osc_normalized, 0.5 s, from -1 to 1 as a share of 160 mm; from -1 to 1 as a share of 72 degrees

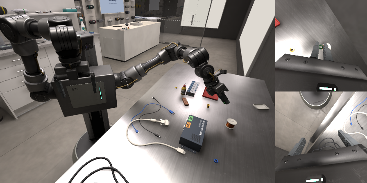R 387 1 243, 0 0 -100, 0 100 0, 110. L 484 713 112, 42 55 -72, 91 -27 33, 15. Base. Camera 896 91 544, -80 25 -54, 30 96 0

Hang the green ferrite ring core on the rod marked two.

[0.000, 0.000, 0.000, 0.000, 0.000, 0.000, -1.00, -0.657, 0.288, 0.099, -0.072, -0.119, 0.242, 0.99, 0.000, 0.000, 0.000]
